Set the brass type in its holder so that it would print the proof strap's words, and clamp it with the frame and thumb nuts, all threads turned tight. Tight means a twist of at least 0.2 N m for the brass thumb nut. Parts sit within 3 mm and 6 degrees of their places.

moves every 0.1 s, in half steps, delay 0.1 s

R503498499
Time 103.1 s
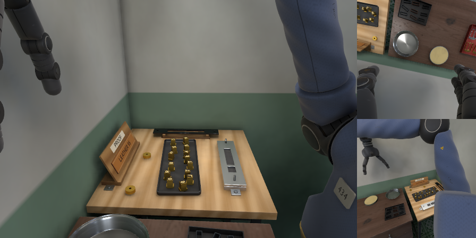C521 R456518316500600500509500400152t500408677i515590678m485590678e546449388

B499502498
B496507493
R504498495 B493515486
B489523479
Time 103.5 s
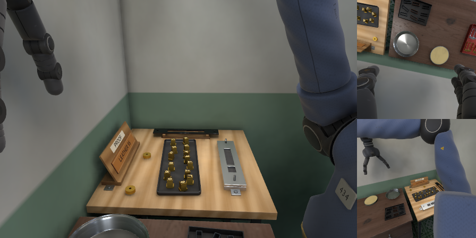C521 R456518317500600500508500400152t500408677i515590678m485590678e547449387

B485531472
B482537465
B480544459
B478550455
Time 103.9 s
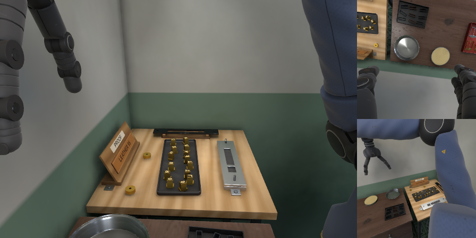C521 R462518319500600500497500400152t500408677i515590678m485590678e559449379

B475555450
B473558446
B472562443
B472564442
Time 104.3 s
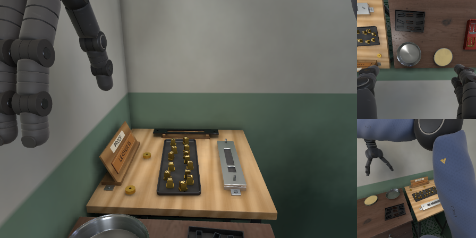C521 R469518322500600500484500401152t500408677i515590678m485590678e572450370

B471565440
B471566440
B471565441
B472563442
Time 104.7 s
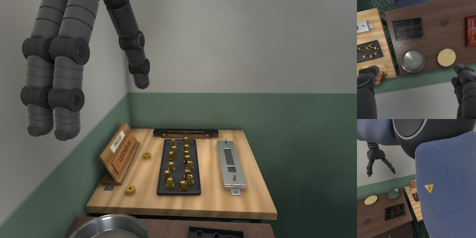C521 R479518325500600500464500407152t500408677i515590678m485590678e592450349

B473561444
B475557448
B476553452
B478547457
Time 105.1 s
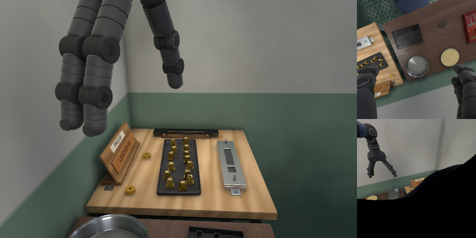C521 R488518325500600500450500413152t500408677i515590678m485590678e603450332

B481541462
B484534468
B487527475
B490520481
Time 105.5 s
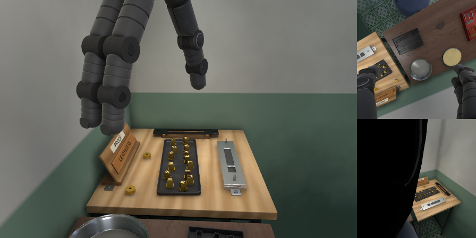C521 R494518325500600500442500419152t500408677i515590678m485590678e608450320

B494513489
hold
hold
hold
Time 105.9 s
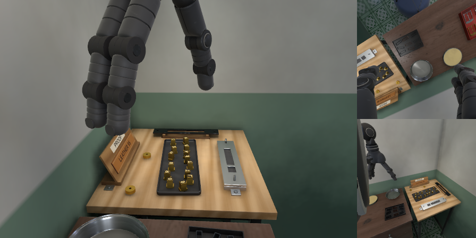C521 R494518324500600500440500420152t500408677i515590678m485590678e609450317

hold
hold
hold
hold
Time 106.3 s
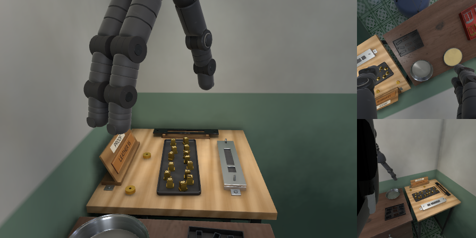C521 R495518324500600500440500420152t500408677i515590678m485590678e609449317

hold
R502494496
R502486496e494492499
R500476496e495480502
R500466496e494470504
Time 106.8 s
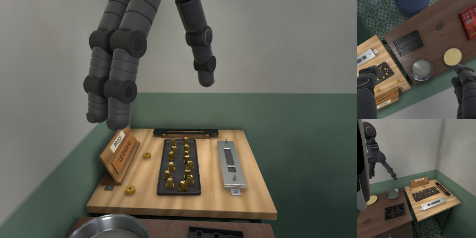C521 R495515324500600500440500420152t500408677i515590678m485590678e609447317

R502458496e494464499
R502448496e493460490
R502446496e493460486
R500452496e493462492
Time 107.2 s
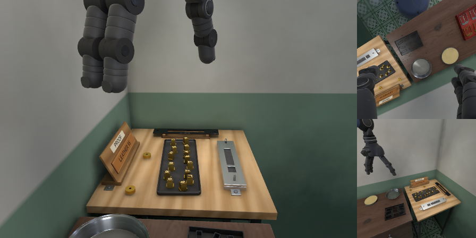C521 R495506324500600500440500420152t500408677i515590678m485590678e609440316

R499458497e494462499
R500458500e494462499
R501456498e495462498
R502456496e496462500
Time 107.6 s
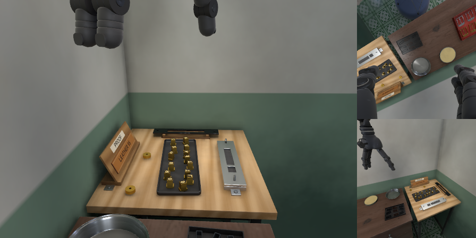C521 R495496324500600500440500420152t500408677i515590678m485590678e609429315

R502456496e494462499
R502458496e495462502
R500458496e494462499
R500456496e494462499
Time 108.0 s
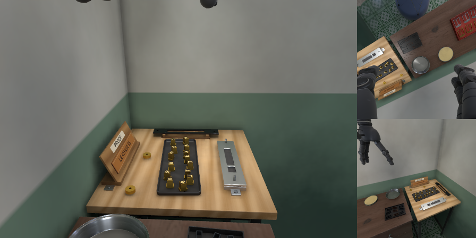C521 R495488324500600500440500420152t500408677i515590678m485590678e609423315

R500458496e494462504
R502456496e493462501
R501456498e494462499
R502456496e494462499
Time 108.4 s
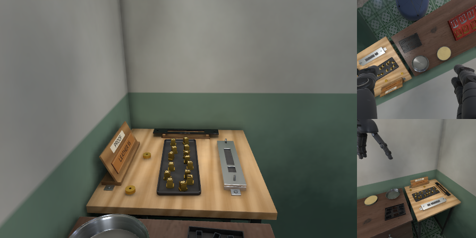C521 R495479324500600500440500420152t500408677i515590678m485590678e609414315

R502458496e493462501
R502458496e493462501
R501458498e494462499
R500462496e494464504
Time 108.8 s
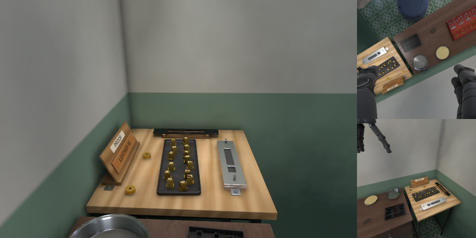C521 R495469324500600500440500420152t500408677i515590678m485590678e609402315

R500470496e495464515
R502480496e495476515
hold
hold
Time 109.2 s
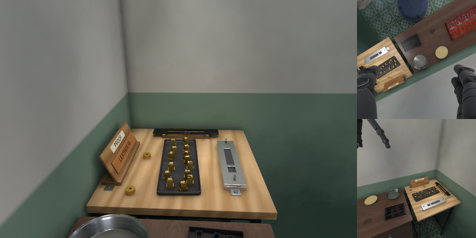C521 R495465324500600500440500420152t500408677i515590678m485590678e610397318

R500496496
hold
hold
R503504503
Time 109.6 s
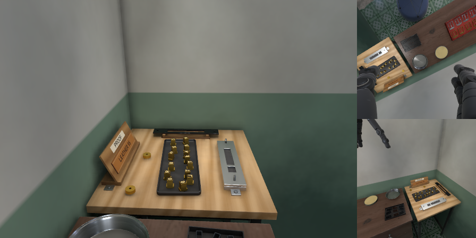C521 R495465324500600500440500420152t500408677i515590678m485590678e609397317

R504512511500498500500e504500520
R506528525500494500500e512500536
R510540537500492500500
R512558551500490500500
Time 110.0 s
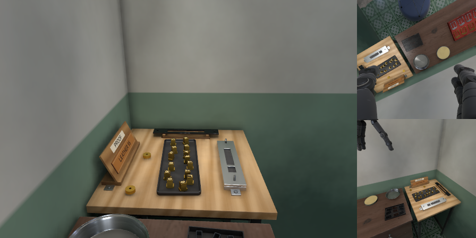C521 R496470329500600500443500418152t500408677i515590678m485590678e611397321

R514572566499486502500
R517588580499484502500
R521598590500482500500
R520604592502482501500
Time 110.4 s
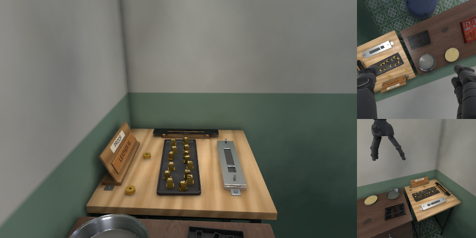C521 R499490347500600500453500412152t500408677i515590678m485590678e615402346

R520604592502482501500e507548606
R521604595500482500500e505556607
R520606597500482500500e501568610
R521606595502482501500e502566597
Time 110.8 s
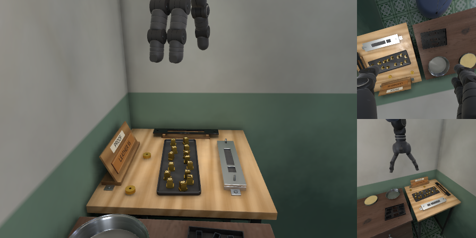C521 R503510366501600499464500407152t500408677i515590678m485590678e616410363

R521604595502482501500e502574597
R522602593502480501500e504572589
R519604594502480501500e502570578
R519602594502482501500e502578580
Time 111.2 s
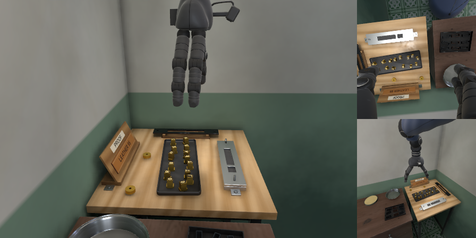C521 R507533387500600500478500402152t500408677i515590678m485590678e618424384

R520600592502482501500e504590583
R519592585502484501500e504586574
R517582574502486501500e501566551
R512562556502488501500e501552538
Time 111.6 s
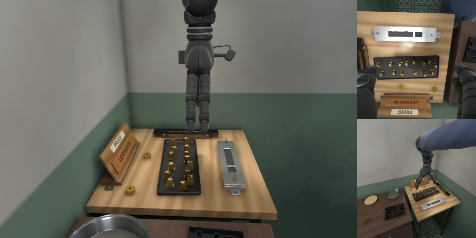C521 R511557409500600500492500400152t500408677i515590678m485590678e619444402

R510546542502492501500e501556538
R507530527502496501500e500546530
R503520517500496500500
R502506505
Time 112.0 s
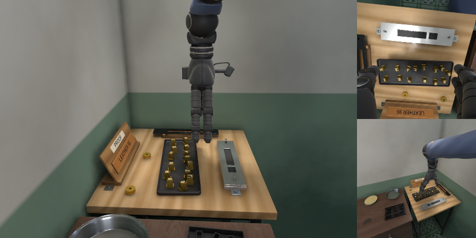C521 R512565416500600500496500400152t500408677i515590678m485590678e620451407

hold
hold
R501496498
hold
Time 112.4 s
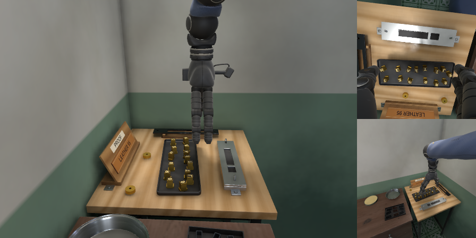C521 R513565416500600500497500400152t500408677i515590678m485590678e620452408

hold
R500494496
R501494494
hold
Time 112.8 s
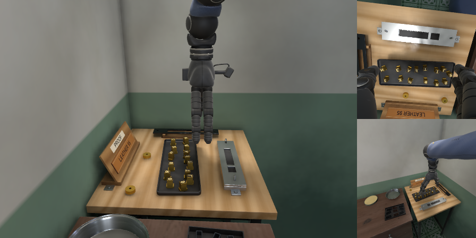C521 R512565416500600500497500400152t500408677i515590678m485590678e620452408

R502496496
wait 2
R500498496500498500500t500508500i500492500m500492500
R500500496502494501500t500512500i500488500m500488500
R498504495502488501500t500511500i500489500m500489500
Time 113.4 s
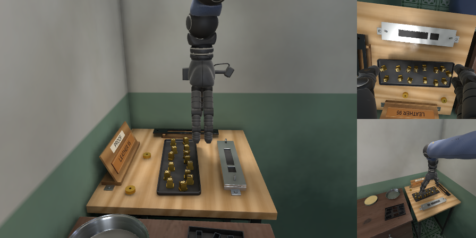C521 R512565416500600500498500400149t500413677i515585679m485585679e620452408

R495506491500482500500t500509499i500490499m500490499
R494508489500474500500t500507500i500489500m500489500
R492512488500468500500t500506500i500489500m500489500
R490514487500464500500t500506500i500488500m500489500e487522505
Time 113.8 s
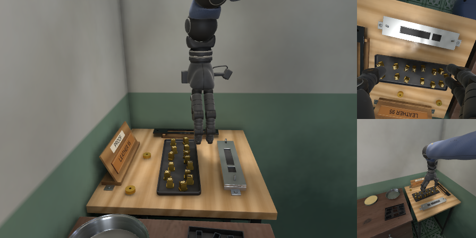C521 R511567415500600500514500401123t500425677i515570678m485570678e618452407

R491516485500460500500t500507500i500489500m500489500e485528509
R491516485500460500500t500507500i500489500m500489500
R489516484500460500500t500508500i500488500m500488500
R489516484500458500500t500509500i500488500m500488500e483514499
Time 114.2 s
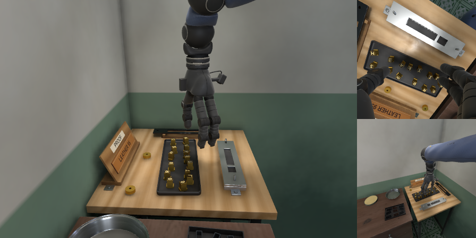C521 R509571412500600500542500409101t500433677i515557678m485557678e615454407

R491516485502458501500t500509500i500488500m500488500e487528510
R491516485501460503500t500509500i500488500m500488500e488526508
R490516487500460500500t500509500i500488500m500488500e485516500
R491516485500460500500t500509500i500488500m500488500e481508494
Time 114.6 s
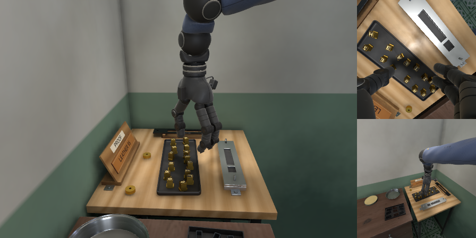C521 R507575410500600500565500424079t500443677i515544678m485544678e614457408

R491516485500460500500t500511500i500488500m500488500e485518500
R491514485500462500500t500512500i500487500m500487500e488530508
R492514488500466500500t500512500i500487500m500487500
R493510490500472500500t500513500i500493500m500489500
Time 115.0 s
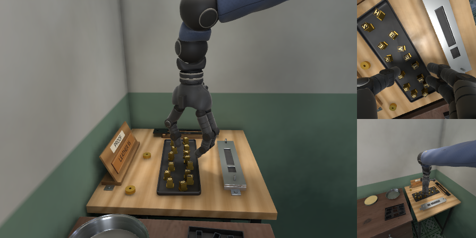C521 R505579407500600500584500446051t500456677i515529678m485530678e611460408

R495508491500478500500t500513500i500494500m500494500
R497508492500486500500t500513500i500496500m500497500
R499512493500492500500t500506499i500498499m500498499
R500514496t500507498i500493498m500493498
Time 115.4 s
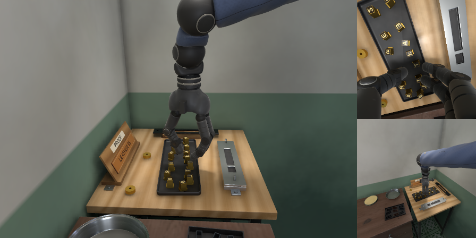C521 R504582406501600500592499461026t500472677i515520679m485520678e609461407

R501512498t500504500i500499500m500499500
Rt500505499i500497499m500497499
Rt500512496i500492497m500493497
Rt500501500i500501500m500501500
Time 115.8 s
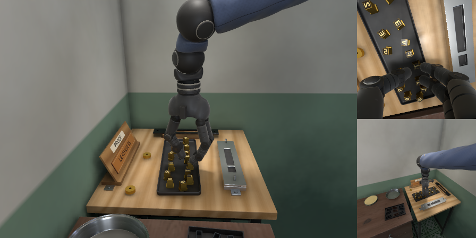C521 R504585406501600500593499463016t500478676i515517678m485516678e609462407

Rt500498502i500504502m500504502
R501498498i500506502m500506502
R501504498501498503500
R501510498
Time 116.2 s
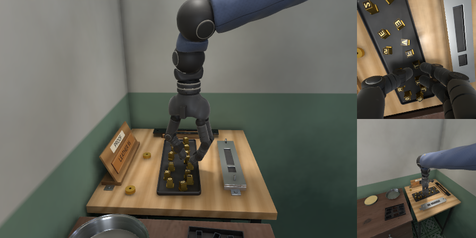C521 R504584406501600500593499463015t500480677i515517678m485517678e609462407

R501516498
R500520496e492532512
R502520496e494542517
R501516498t500505500i500496500m500496500e496536514
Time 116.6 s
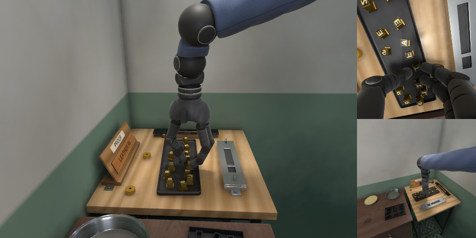C521 R504588406499600500593501463016t500480677i515518678m485518678e609465409

R501506498t500506500i500495500m500495500e497520507
Rt500506500
Rt500501500i500499500m500495500
Rm500495500
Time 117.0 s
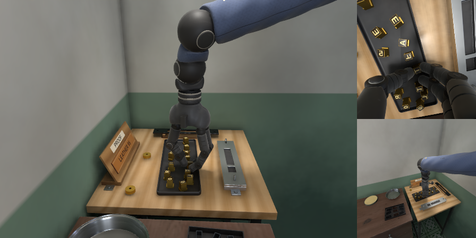C521 R504591406499600500593501463008t500484677i515516679m485514678e609469411

Rt500500499m500495500
Rm500495500
Rt500505498i500497499m500499499
R501494498t500506498i500496499m500500499
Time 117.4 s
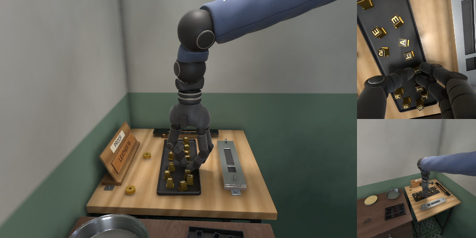C521 R504591406499600500593501463006t500484677i515516678m485509678e609469411

R501486498
R501474498i500495498
R501462498t500503499
R507458499
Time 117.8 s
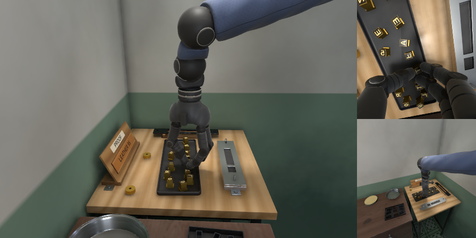C521 R504588406499600500593501463004t500486676i515516679m485509677e610468411

R530464507501504503500
R559474520500510504500
R588486533499518508500
R602494537500520511500e624512556
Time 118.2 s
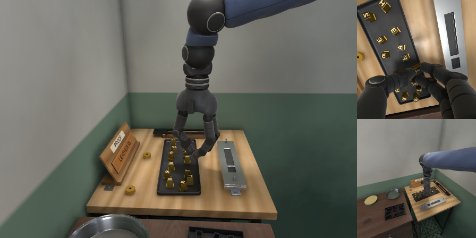C521 R510581409497600501592503460004t500486676i515516678m485509677e619465414

R604498536500520511500e625514549
R592500530499518508500e610516538
R558506517498512504500
R525512507
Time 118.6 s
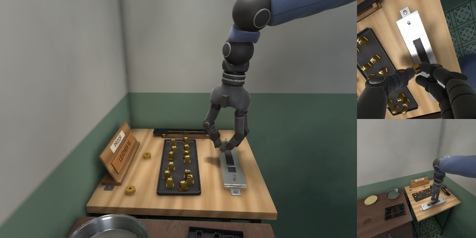C521 R531581417490599501585509447004t500486676i515516678m485509677e645467424

R506516501500502500500
R501512498
hold
hold
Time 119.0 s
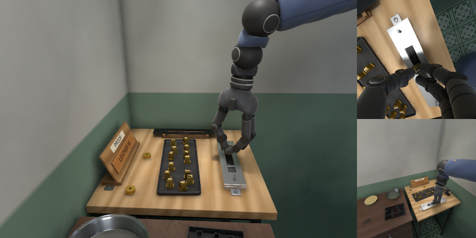C521 R534585418489599501583510445004t500486676i515516678m485509677e649469426

hold
hold
R501498498
R498500499501500498500
R498502499500498496500
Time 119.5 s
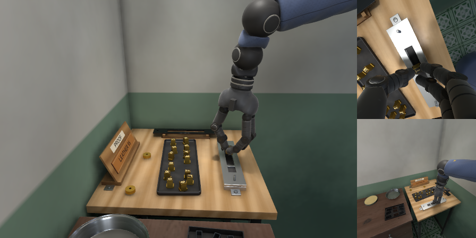C521 R535585418489599501583510445004t500486676i515516678m485509677e649469426

R498504499500498496500
R499504497
R501504498
R501502498
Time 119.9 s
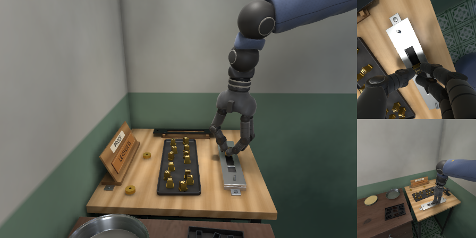C521 R534586418491600501584508446004t500486676i515516678m485509677e647469426

R503502497
R503500497501500498500
R499502497499500487500
R493502497499500478500
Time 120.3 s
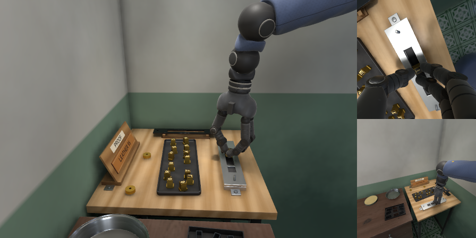C521 R535587419493600501584507446004t500486676i515516678m485509677e643469425

R490504498499500478500
R493502497500500485500
hold
hold
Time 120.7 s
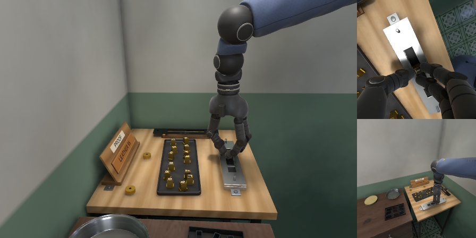C521 R533589418505600499584495446004t500486676i515516678m485509677e633468421

Ri500494498
hold
R499498497
hold
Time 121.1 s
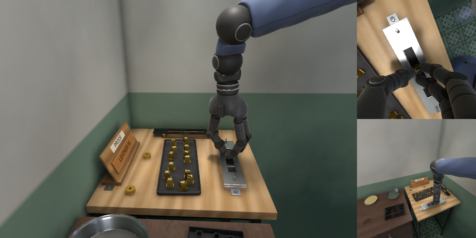C521 R533589418506600500584495446004t500486676i515516678m485509677e632468421

Rt500501500i500497499
Rt500501500i500499500
Rt500499500i500502500m500502500
Rt500497500i500503500m500503500
